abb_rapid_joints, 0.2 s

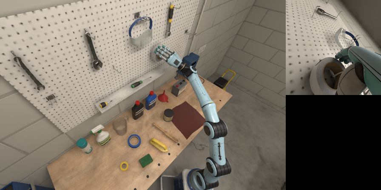R joints -16 10 25 47 115 55 -149, 964 405 553, 73 69 0, -48 52 71, 114, tips 18 -25 140, 25 136 141, 4 137 142, -15 137 137, -33 134 114. Camera 70 495 1140, 64 3 -77, 6 -100 1
MoveAbsJ [-15.9,10.1,24.7,46.9,114.8,55.2,-148.6], vmax, fine, tool0;
g_MoveTo 114.2;
Set_thumb [18.2,-24.5,139.9];
Set_index [25.3,136.2,141.4];
Set_middle [4.4,136.6,142.2];
Set_ring [-15.1,137.0,137.5];
Set_little [-33.0,134.0,114.5];

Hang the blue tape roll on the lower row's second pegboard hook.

MoveAbsJ [-14.3,4.7,27.2,51.3,115.5,57.3,-149.5], vmax, fine, tool0;
Set_thumb [18.1,-26.2,139.0];
Set_index [25.3,137.9,139.5];
Set_middle [4.4,138.5,141.2];
Set_ring [-15.1,138.7,135.9];
Set_little [-33.0,135.6,112.8];
